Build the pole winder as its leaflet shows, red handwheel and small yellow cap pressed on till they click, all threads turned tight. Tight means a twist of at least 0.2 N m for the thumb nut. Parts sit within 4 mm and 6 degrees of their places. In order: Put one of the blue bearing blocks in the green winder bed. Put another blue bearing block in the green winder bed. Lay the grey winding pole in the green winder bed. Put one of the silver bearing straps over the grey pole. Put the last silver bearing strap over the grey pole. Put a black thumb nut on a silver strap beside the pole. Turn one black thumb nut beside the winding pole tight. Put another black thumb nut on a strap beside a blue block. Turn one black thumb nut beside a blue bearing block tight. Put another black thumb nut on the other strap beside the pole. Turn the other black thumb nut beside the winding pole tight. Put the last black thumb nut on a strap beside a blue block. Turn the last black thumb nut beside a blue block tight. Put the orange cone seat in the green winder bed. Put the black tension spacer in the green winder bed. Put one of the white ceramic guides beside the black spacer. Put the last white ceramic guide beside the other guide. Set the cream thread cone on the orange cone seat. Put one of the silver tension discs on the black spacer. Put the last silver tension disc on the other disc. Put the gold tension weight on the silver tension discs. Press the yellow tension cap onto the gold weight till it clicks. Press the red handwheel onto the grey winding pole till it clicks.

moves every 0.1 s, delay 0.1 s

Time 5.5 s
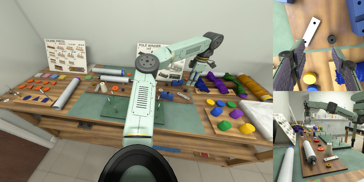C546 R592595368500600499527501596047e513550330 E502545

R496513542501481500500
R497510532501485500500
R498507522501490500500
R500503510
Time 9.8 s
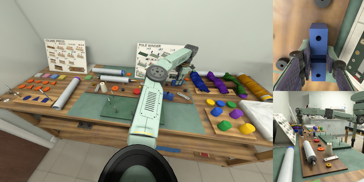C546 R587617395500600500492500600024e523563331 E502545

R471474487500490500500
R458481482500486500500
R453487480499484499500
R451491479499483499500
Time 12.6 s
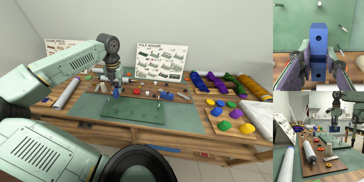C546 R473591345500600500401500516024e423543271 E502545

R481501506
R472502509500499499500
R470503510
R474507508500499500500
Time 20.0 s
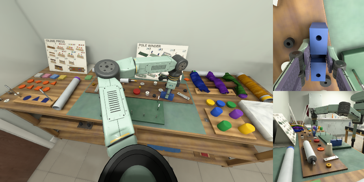C546 R557619359500600500464500407024e472553326 E502545

R499486499
R497478495500508500500
R493474488499523500500
R488473481500536500500
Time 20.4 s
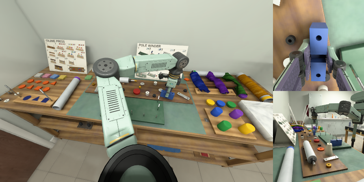C546 R556614358500600500460500408024e472551325 E502545

R485473477500543500500
R484474476500545500500e482501492
R484474475499546500500e483504493
R485476476499544501500
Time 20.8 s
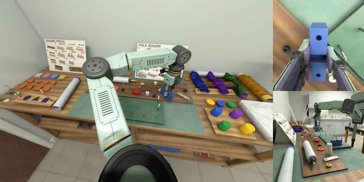C546 R551603349501600501417501445024e464549322 E502545

R486477477499542501500
R488481481500535500500
R491486487499525500500
R495492492499515500500
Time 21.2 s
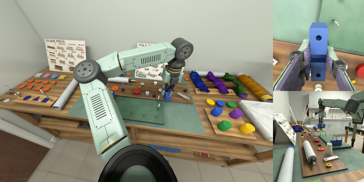C546 R545593340501600501400501500024e458550319 E502545

R498496497500507500500
R500499499
hold
hold
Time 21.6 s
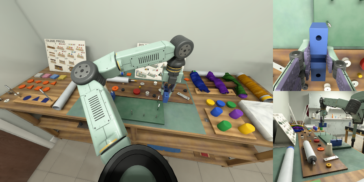C546 R543591338501600500401501514023e457551318 E502545

R490503501
R481506502e484499489
R483511502e484494487
R491515501e491496492
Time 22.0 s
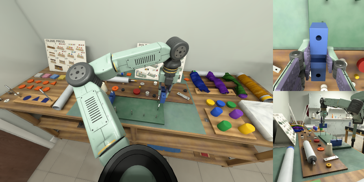C546 R539593338501600500401501514023e454551316 E502545

R497515500
R499512500
R499513500500499500500
R500516500
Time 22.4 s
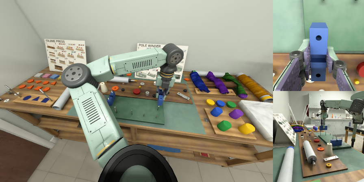C546 R537599338501600500401500514023e451551314 E502545

R500520500
R500521500
R500520500
R500520500
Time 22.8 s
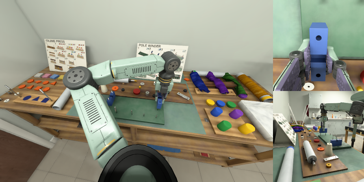C546 R537608338500600500401500513023e450555315 E502545

R500519500
R500517500
R500510500
hold
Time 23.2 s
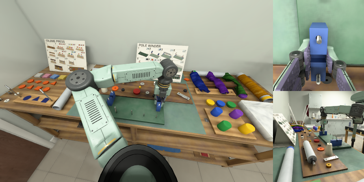C546 R537615338500600500401500513023e450558315 E502545

hold
R500501500500500500514
hold
hold
hold
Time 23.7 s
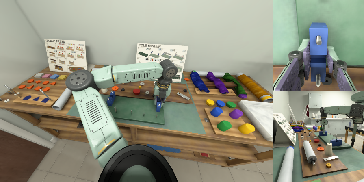C546 R537616338500600500401500513028e450559316 E502545

hold
hold
R500493500
R500482500
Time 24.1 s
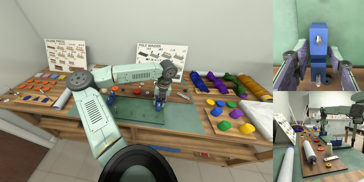C546 R537616338500600500401500513038e450559316 E502545

R499470501500500500532
R496460504500498500500
R487465511500493500500
R475483522500487500500
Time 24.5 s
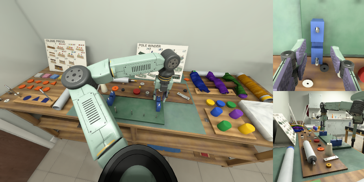C546 R536602340501600500401501511046e450553314 E502545

R465497530499482501500e484503488
R462503533499480501500
R462503533500480500500
R461503533501480500500
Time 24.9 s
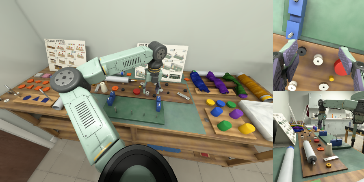C546 R524600350500600499401500489070e445552309 E502545

R461503533501479500500
R462503533500479501500
R462504533500480501500
R462503533501480501500
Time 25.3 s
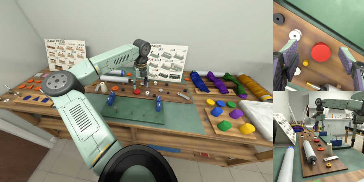C546 R506601365500600499410500457070e440553305 E502545

R463503532501480500500
R462503532501480500500
R462503533500480500500
R463503533500481501500
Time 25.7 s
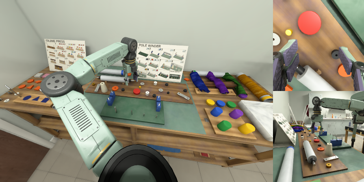C546 R492603377501600500423500436070e439554305 E502545

R462503533501480501500
R462503533501480501500
R463503532501480500500
R464503533501481500500
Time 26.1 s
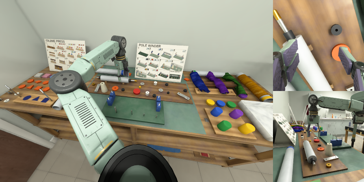C546 R474604393501600499448500415070e442555308 E502545

R464503532501481501500
R464503532500481501500
R470502527501484501500
R479502520501488501500
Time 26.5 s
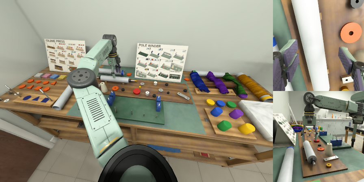C546 R459605406501600499474499404070e451557316 E502545

R488501512501493501500
R496500506
hold
hold
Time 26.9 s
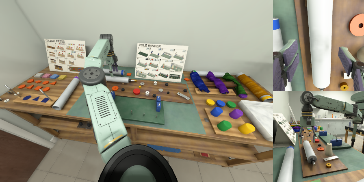C546 R454605410501600500482500402070e458558321 E502545

R500500500
R500506499500499500500
R500515497500497500500
R499523496500497500500
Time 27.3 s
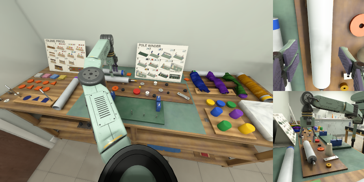C546 R454607410500600500483500401070e457558321 E502545

R499526497500498500500
R500526499
R501523500
R500516500
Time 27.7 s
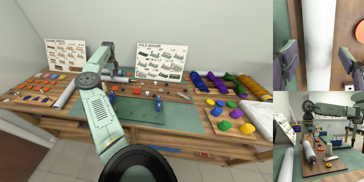C546 R454618409500600500486500401070e453563319 E502545

R499507500
hold
hold
hold
R500500500500500500460
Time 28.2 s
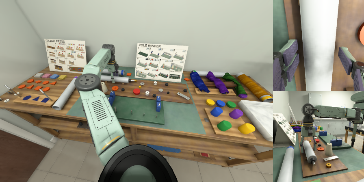C546 R454620409500600500486500401070e452565319 E502545

R500500500500500500460
R500500500500500500460
R500500500500500500460
R500500500500500500460
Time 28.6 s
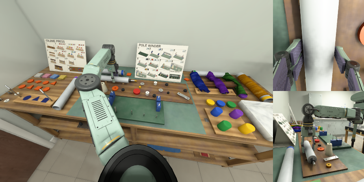C546 R454620409500600500486500401050e452565319 E502545

R500500500500500500490
R500500500500500500490
R500500500500500500490
R500494500
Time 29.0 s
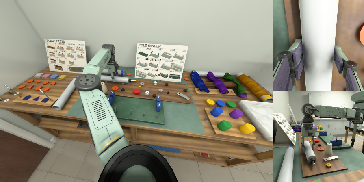C546 R454620409500600500486500401049e452565319 E502545

R501485500
R503471497
R506458491
R511456482
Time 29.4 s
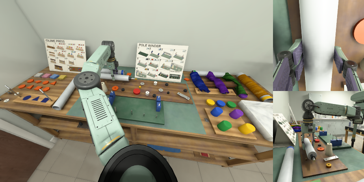C546 R454615408500600500486500401049e453562318 E502545

R519463471500500500500
R525475463e472486472
R528485458
R529493456
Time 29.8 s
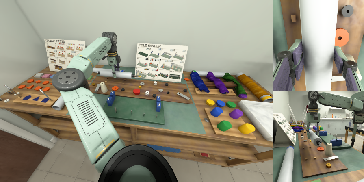C546 R461600398499600501486501401049e444553310 E502545

R530496456
R531497455
R531497455
R530497455
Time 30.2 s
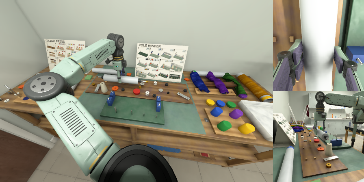C546 R475598377499600501486501401049e435550298 E502545

R530497456
R530498456
R531498456
R529501458
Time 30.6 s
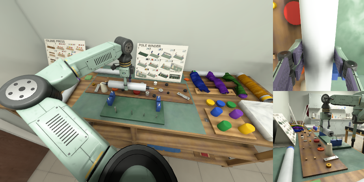C546 R486598361499600501486501401049e430547290 E502545

R527507461
R519513472
R511517485e496509500
R504514495
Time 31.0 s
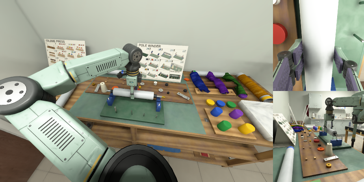C546 R497602345499600500486500401049e429545286 E502545

hold
hold
hold
R500506500
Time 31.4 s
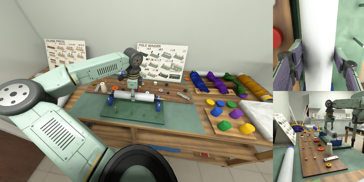C546 R498605344500600500486500401049e428548287 E502545

R500513499
R500514499
R500510499
R500509500
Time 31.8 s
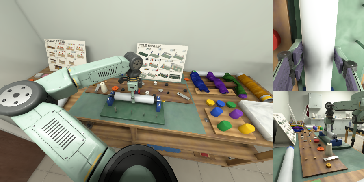C546 R498609344500600500486500401049e428549287 E502545

R500510500
R500507500
hold
hold
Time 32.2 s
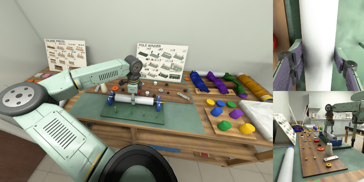C546 R498613344500600500486500401049e427551287 E502545

R500501500500500500514
hold
hold
hold
hold
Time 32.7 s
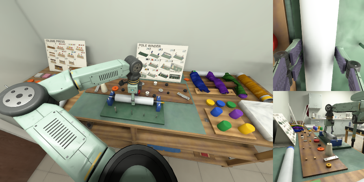C546 R498613344500600500486500401056e427551287 E502545

hold
R500493500
R500482500
R500469500
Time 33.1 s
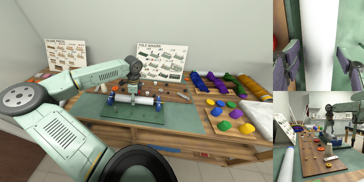C546 R498613344500600500486500401063e427551287 E502545

R500456500
R496449502500501500472e505482495
R489449506500503500500e504485495
R477462512500508500500e500494495
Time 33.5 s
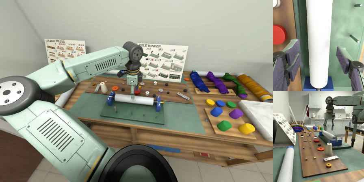C546 R498598344500600500486500401063e429544285 E502545

R463479520500515500500e496505496
R453493525499520501500e493514498
R450499527499521501500
R449501527500520501500
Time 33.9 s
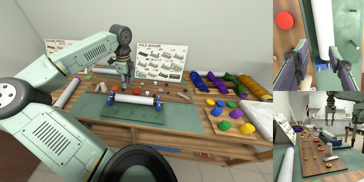C545 R486585350501600500471501404036e428544284 E502545

R449501527501520501500
R449501527501520501500e500499500
R449501528500520501500e503496502
R449501528500520501500
